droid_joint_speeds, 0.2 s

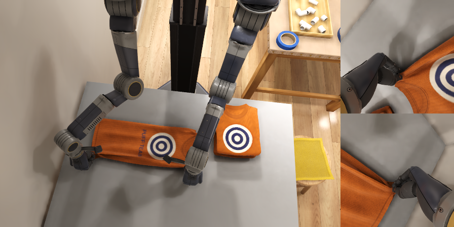R joints -1 41 43 54 -23 -81 -34, 511 -352 805, -50 0 -87, 87 0 -50, 0, tips 16 40 124, 22 52 126, 3 47 125, -13 47 122, -28 49 110. L joints -16 34 1 58 -2 -85 15, 513 76 805, -50 0 -87, -87 0 50, 0, tips 15 -37 125, 22 -51 126, 5 -52 127, -13 -47 122, -28 -49 109. Torso joints 654. Base. Camera 716 38 1890, -38 -6 -92, -13 99 -1

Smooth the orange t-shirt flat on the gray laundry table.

[0.01, 0.01, 0.00, -0.02, 0.00, 0.01, 0.00, 1.00, 0.000, 0.000, 0.000, 0.000, 0.000, 0.000, 0.000, 0.000, 0.000, 0.000, 0.000, 0.000, 0.000, 0.000, 0.000, 0.00, 0.01, 0.00, -0.01, 0.00, 0.00, 0.00, 1.00, 0.000, 0.000, 0.000, 0.000, 0.000, 0.000, 0.000, 0.000, 0.000, 0.000, 0.000, 0.000, 0.000, 0.000, 0.000, 0.000, 0.000, 0.000, 0.00]
